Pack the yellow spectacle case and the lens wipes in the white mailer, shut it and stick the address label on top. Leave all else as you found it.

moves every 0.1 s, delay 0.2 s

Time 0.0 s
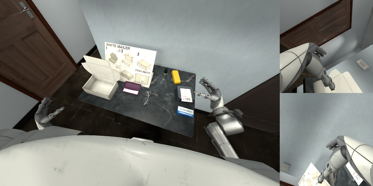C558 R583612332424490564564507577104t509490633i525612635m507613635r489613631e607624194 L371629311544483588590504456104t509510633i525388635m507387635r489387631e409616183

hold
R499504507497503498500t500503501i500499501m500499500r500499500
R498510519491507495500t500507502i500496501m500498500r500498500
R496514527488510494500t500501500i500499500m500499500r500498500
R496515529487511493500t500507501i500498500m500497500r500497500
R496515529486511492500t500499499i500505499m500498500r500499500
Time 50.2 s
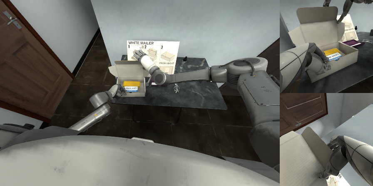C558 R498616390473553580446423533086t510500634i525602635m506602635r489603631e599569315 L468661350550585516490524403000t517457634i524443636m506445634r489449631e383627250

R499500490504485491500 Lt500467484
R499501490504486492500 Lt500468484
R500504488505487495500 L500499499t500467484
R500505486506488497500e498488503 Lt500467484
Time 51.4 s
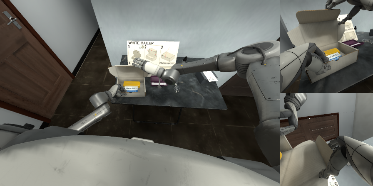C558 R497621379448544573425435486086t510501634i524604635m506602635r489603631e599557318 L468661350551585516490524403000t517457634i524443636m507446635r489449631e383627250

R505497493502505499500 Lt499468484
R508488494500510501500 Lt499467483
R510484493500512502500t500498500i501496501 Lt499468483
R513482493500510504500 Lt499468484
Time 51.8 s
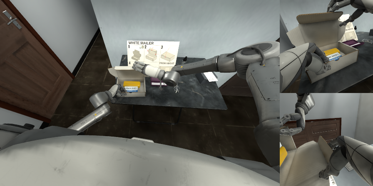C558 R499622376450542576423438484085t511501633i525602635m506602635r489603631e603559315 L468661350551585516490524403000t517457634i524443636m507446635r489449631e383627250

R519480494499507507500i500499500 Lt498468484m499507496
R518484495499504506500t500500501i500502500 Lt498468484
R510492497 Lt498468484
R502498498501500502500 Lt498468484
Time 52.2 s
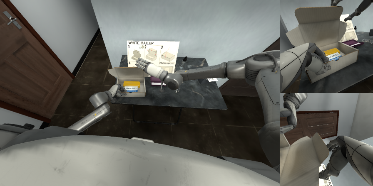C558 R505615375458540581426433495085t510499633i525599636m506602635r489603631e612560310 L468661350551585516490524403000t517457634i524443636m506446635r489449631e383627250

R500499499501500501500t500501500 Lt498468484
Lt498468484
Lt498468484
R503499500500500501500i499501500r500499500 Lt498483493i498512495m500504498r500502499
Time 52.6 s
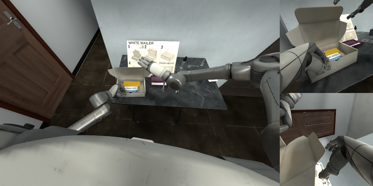C558 R507614374458539582427432495086t510500634i525602636m506602635r489603631e612561309 L468661350551585516490524403000t517457634i524443636m506446634r489449631e383627250

R507499502499501503500t500505500i499499500m500498500e500500500 Lt500501500i500501500m500501500r500501500
R510499504499502505500t500501500i500500499m500499500e501501499 Li500499500m500499500r500499500
R511499504499502506500t500502500i500499500m500499500
R511500504499502506500t500499500i500499500r500499500 Lt500499500i500499500m500499500r500498500
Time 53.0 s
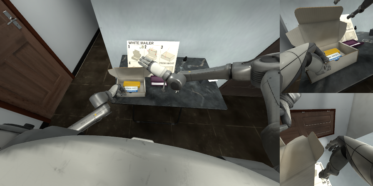C558 R509614375458539582429429497083t511502634i525601636m506601635r489602631e613561309 L468661350550585516490524403000t517460634i524442636m506445635r489448631e383627250

R511500504499503505500 L500498499t500500499m500498500r500498500
R511500504499503505500t500501500i501500500r500498500 L500492499t499504499i499495499m500495500r500495500
R511500504499502505500t500506500i500498500m500498500 L499483499t499508500i500490499m500490500r500488500e491493509
R511499505499502506500t500499500i500501500m500499500 L495474500503501501500t499503500i500496499m500495500r500492500
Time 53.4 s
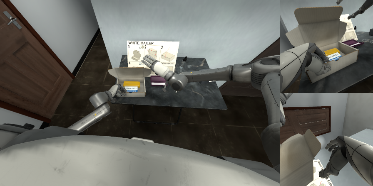C558 R513614377458537583435424500082t511502634i525600636m506601635r489601631e614563307 L468661350550585516490524403002t517460634i524440636m506443635r489446631e382627250

R512499506499503506500t500505500i499496500m500497500 L489469503506501502500t499503500i501497500m500495500r500492501
R511501507498503507500t500499500i500498500m500499500r500499500 L485469505511502502500t499503500i501498500m501495500r500493501
R510504510498503508500 L481473506515503503500t499507500i500493500m501492500r500491500
R506507512498503508500 L478477506517503505500t499504501i500496501m500496501r500496500
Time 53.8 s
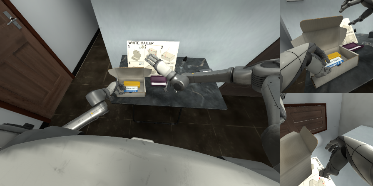C558 R518614380457535584442419504076t511506634i525598636m506598635r489600631e615566306 L465650351549585520488530405015t516466633i525434635m506435635r489435631e377623251

R501509512499503507500 L478480507517502505500t499505500i500495500m500495500r500495500
R497511512499503506500t500497500i500502500m500502500r500502500 L478483507518503504500t499503500m500497500
R495511512499503506500 L479485508518503504500t499506500i500494500m500494500r500494500
R497509509499503504500i500502500 L480486508518503504500t500502500i500498500m500498500r500498500
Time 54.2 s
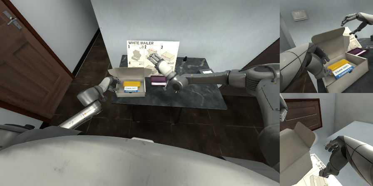C558 R520617386457532584452413508078t511504634i525598636m506598635r489599631e612572306 L456640355545581538482550415028t515472634i525427635m506428635r489427631e374620245

R499503504 L481488508518503505500t499504500i500496500m500496500r500496500
L482488508518503505500m500497500
L483488509518502504500t499506500i500494500m500494500r500494500
L485488511518502504500t499503500i500498500m500497500r500497500
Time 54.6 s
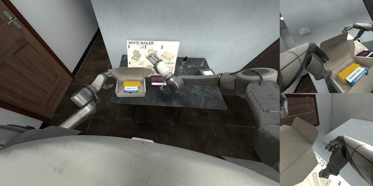C558 R519620389457531585456411511082t511502634i525600636m506600635r489601631e609576307 L448634359542571556474569432038t514477634i525423635m506423635r489422632e376621239

L486488512518503505500t499505500i500496500m500495500r500495500
L488486514518503505500t500503500m500498500r500498500
L490484516518502504500t499505500i500495500m500495500r500495500
L493482519518502504500t500502500i500498500m500498500r500498500
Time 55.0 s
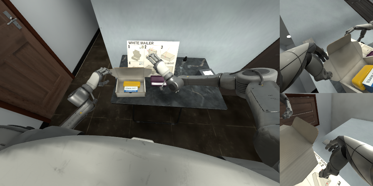C558 R519620389458531585456411511082t511502634i525600636m506600635r489601631e609576307 L441628365540558571466582453048t513482634i525418635m506417635r489417632e381626238

L496480521517503504500t499505500i500495500m500495500r500495500
L498480525516503504500t499507500i500493500m500493500r500493500
L499483530515502504500t498510500i500490500m500490500r500490500
L502493530511501503500t498510500i500490500m500490500r500490500
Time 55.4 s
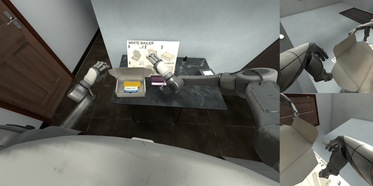C558 R519620389458531585456411511082t511502634i525600636m506600635r489601631e609576307 L438620374541540582460588477058t512487634i525413635m506412635r489412632e387630247

L506507528t499507500i500492500m500492500r500492500
L506512519
L503507508500500500500
hold
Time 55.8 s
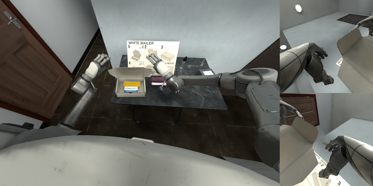C558 R519620389458531585456411511082t511502634i525600636m506600635r489601631e609576307 L439619387541531586457589489081t511498634i525401636m507401635r489400632e392632258

hold
hold
L501499499
hold
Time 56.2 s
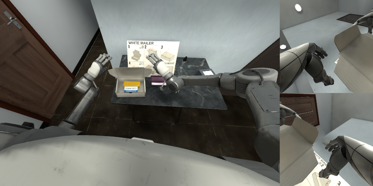C558 R519620389458531585456411511082t511502634i525600636m506600635r489601631e609576307 L440620388541531586457589489083t511499634i525400636m507400635r489399632e393633259

R500500499
hold
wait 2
R492500496 L508500496
R485501493500499501500e490505505 L515501492500499500500
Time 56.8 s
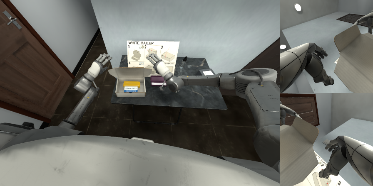C558 R518621389458531585456411511082t511502634i525600636m506600635r489601631e609576307 L440620388541531586457589488083t511499634i525400636m507400635r489399632e393633259

R487501487e494505502 L512502487500499499500
R495501483499501502500e501506497 L507502483499499498500
R497502479498501503500 L505501480499499497500
R495503479498501503500 L508502479499499497500t500499500
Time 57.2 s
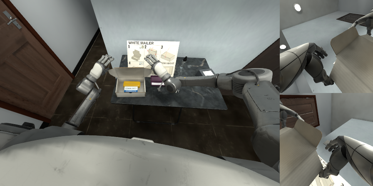C558 R514621385457531585457410511082t511502634i525600636m506600635r489601631e608578307 L444621384540531586458590488083t510499634i525400636m507400635r489399632e396635254

R489503481498501504500t500502500 L514503480498499496500t500497500
R482502483497501504500 L519502483497499496500t501494501
R476501486496501504500t501508501 L525501487496499496500t501492501
R479502491497502503500t501507501 L522501493497499497500t501493501
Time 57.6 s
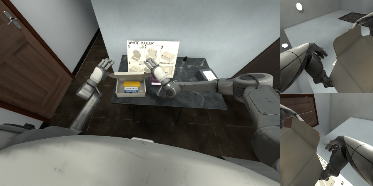C558 R511623378457532584461409515087t510497633i525600636m506600635r489601631e609582305 L447623376540532586461591484087t510503633i525400636m507400635r489399632e399637246

R486500495 L514500496
R494499497500500501500t501504500 L506499498t501495500
hold
Rt501504500
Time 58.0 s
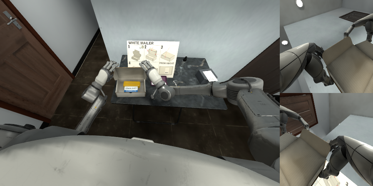C558 R505624375458534584463409519083t511501634i525600636m506600635r489601631e606586304 L454623373540534585464591480083t511499634i525400635m507400635r489399632e403638244

hold
R496499499501499499500 L504499499501500501500
R490499498502498496500t501504501 L510499498502501504500
R488500496504496493500 L513500496503504507500t500496501
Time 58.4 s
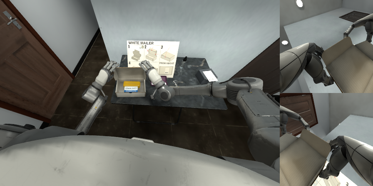C558 R504624374457534584463409518083t511502633i525600636m506600635r489601631e606586305 L454623373540534585463591481082t511498633i525400635m507400635r489399632e403638244

R491503494504494491500e495488509 L510503494504506509500
R494504493504493490500i500499500e498484509 L505505493504507510500
R496505493504492490500 L504505493504508511500
R497505493504492489500 L504505493503509511500e478489511
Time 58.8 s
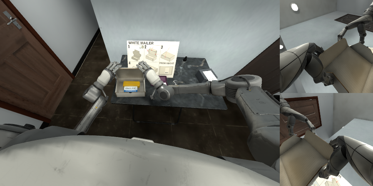C558 R501625373456535583452413511082t511502634i525601636m506600635r489601631e604582308 L458624372541535584453587487081t511497634i525400635m507400635r489399632e398636246

R497505493504492489500 L504505493503508510500t500498500e480489511
R498506492504490491500i501499499 L503506492503510509500e478486512
R500507489503485494500 L501507489503515506500t500499500
R502509488502482495500 L498508488502518504500
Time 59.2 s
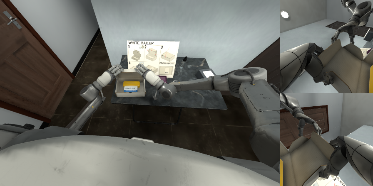C558 R499627370452537580439421500082t511502634i524600635m506600635r489601631e604575311 L460627369545537581438579498081t511497634i525399635m507400635r489399632e388631250

R502509487502481495500 L498508487502519504500i500501500
R502509487503482494500i501499501 L498508488503518505500
R501509488505485493500 L499509488504515506500
R501510488506487493500 L500510489506513507500i501501500
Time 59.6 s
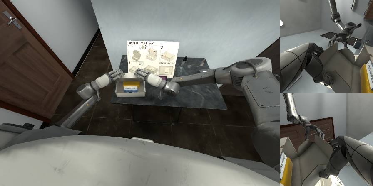C558 R499631364437538568435426481082t511502634i525600634m506600635r489601631e601567315 L460631363561538570434574516083t511499634i525399635m507400635r489399632e379624256

R501511488507488493500 L501510488508512507500
R500511489509490492500 L501511489509510508500
R500512490510492492500 L502511490509508508500
R500512490511493492500 L502512491510507508500i500501500
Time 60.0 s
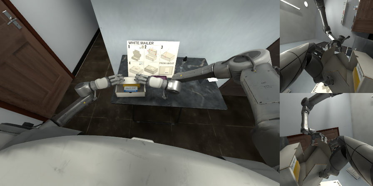C558 R500636359429539559433435463083t511502634i525601635m506600635r489601631e598563317 L460635358568539562432564535083t510499634i525400635m507400635r489399632e375620260

R500513491511493492500i500498501 L502512491511507508500t501496501
R502511492511495493500t500502501i500500501m500502500r500502500 L499509493512505507500t500498501i500499500m500498500r500498500
R507505495512499495500i500501500 L494504496512501505500
R510499498513500496500t500501500 L492499498513500504500i501498500
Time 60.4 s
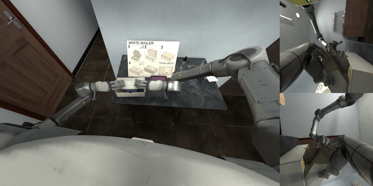C558 R500641355428537559431450448083t511502634i525601636m506600635r489601631e595563319 L460641354570538561429550550084t510500634i525400635m507399635r489399632e374619261

R508495501514496496500t500499500i501499500 L495495500514503505500t500499500
R504495503512495495500t500497499 L498495502512505505500t500502499
R501498502507497497500 L499497502
Ri501497501 Li500501501
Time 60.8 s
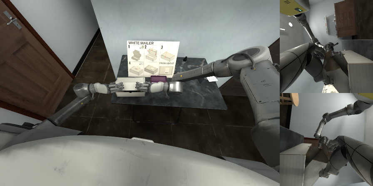C558 R502640356428530563431465437084t511502634i525603635m506602635r489603631e597561319 L457640354569530566428535560084t511498634i525397635m507398635r489397632e373618261

L501499499500500501500
Li499502501
Ri500496500
R497500499500499500500 L503499500500502499500
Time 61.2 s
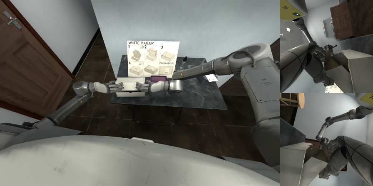C558 R502640356428529563431468435086t510500634i525604636m506602635r489603631e597560318 L457640355570529565428531562086t510500634i525397636m507398635r489397632e373617262

R491501499500497503500i500496500 L508500500501505497500
R488503498503497503500 L510502499503505497500i500501499
R492505498507499499500 L508504499506501500500i500500499
R496505497510502496500 L505506498509498504500
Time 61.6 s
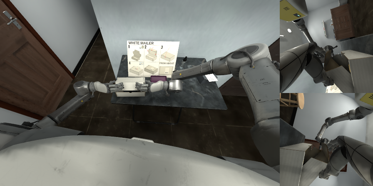C558 R500640356425527561434466433085t510500634i525601635m506602635r489603631e594563319 L459640355573527563432533566086t510501633i525398636m507398635r489397632e375619264

R496506497511503496500i501500500 L505506497511498505500
R496506497511503496500t501504501 L505506497511497505500t501495501
R496506499509505495500i502501500 L506505499509495505500
R495505499508507495500t501506501 L506504499508494505500t501494501
